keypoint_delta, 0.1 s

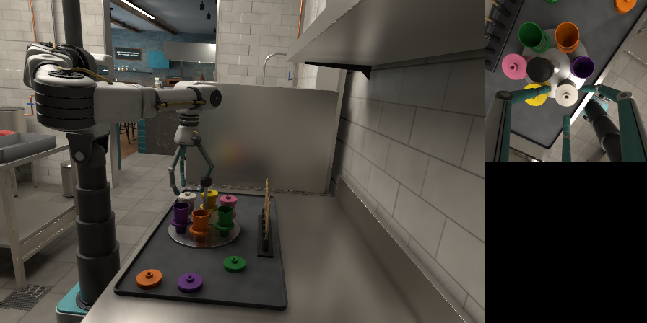R -153 338 869, 0 100 0, -100 0 4, 75, tips 0 -43 199, 38 22 199, -37 22 199. Base. Camera 462, 2 26 96, 100 -6 0

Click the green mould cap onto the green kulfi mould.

R500453500505500499496501500t500500500i501500500m499500501
